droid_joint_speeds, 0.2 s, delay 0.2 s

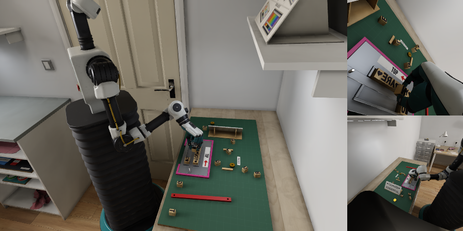R joints -6 6 113 -33 -93 37, 328 -372 73, -25 -23 -94, 66 -75 1, 10, tips 15 29 124, 15 63 125, 7 45 62, -10 43 56, -22 41 51. Torso joints 459. Base. Camera -90 -1103 789, 34 78 -52, 89 -45 -9

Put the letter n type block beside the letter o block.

[-0.07, 0.03, 0.05, 0.03, 0.03, -0.01, 1.00, 0.000, 0.000, 0.000, 0.000, 0.000, 0.000, 0.000, 0.000, 0.000, 0.000, 0.000, 0.000, 0.000, 0.000, 0.000, 0.000, 0.000, 0.000, 0.00]
